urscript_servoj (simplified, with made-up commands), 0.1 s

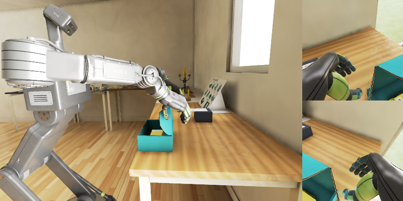R joints 94 46 -102 93 82 -38 55, 584 -125 175, -5 45 -89, 99 11 -1, 44, tips 15 17 124, 21 76 126, 4 77 125, -12 77 122, -27 79 110. L joints 67 49 -61 90 77 -55 38, 590 181 179, -4 -47 -88, -99 11 -1, 44, tips 14 -18 124, 21 -76 125, 4 -76 125, -13 -77 122, -27 -79 109. Torso joints 395. Base. Camera 566 -741 360, -12 98 -18, 99 11 -4
right: servoj([1.6483, 0.8045, -1.7722, 1.6227, 1.4361, -0.6579, 0.9634])
right: rq_move(137)
right: set_thumb([0.015, 0.017, 0.124])
right: set_index([0.021, 0.076, 0.126])
right: set_middle([0.004, 0.077, 0.125])
right: set_ring([-0.012, 0.077, 0.122])
right: set_little([-0.027, 0.079, 0.110])
left: servoj([1.1702, 0.8577, -1.0637, 1.5734, 1.3374, -0.9672, 0.6715])
left: rq_move(139)
left: set_thumb([0.014, -0.018, 0.124])
left: set_index([0.021, -0.076, 0.125])
left: set_middle([0.004, -0.076, 0.125])
left: set_ring([-0.013, -0.077, 0.122])
left: set_little([-0.027, -0.079, 0.109])
set_torso([0.395])
set_base([0.000, 0.000, 0.0000])

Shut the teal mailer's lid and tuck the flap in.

right: servoj([1.6499, 0.8061, -1.7717, 1.6260, 1.4330, -0.6611, 0.9672])
right: set_thumb([0.015, 0.018, 0.124])
right: set_index([0.021, 0.077, 0.126])
right: set_ring([-0.013, 0.077, 0.122])
right: set_little([-0.028, 0.079, 0.110])
left: servoj([1.1695, 0.8596, -1.0629, 1.5748, 1.3388, -0.9668, 0.6707])
left: set_thumb([0.015, -0.017, 0.124])
left: set_ring([-0.012, -0.076, 0.122])
set_base([0.000, 0.000, 0.0004])
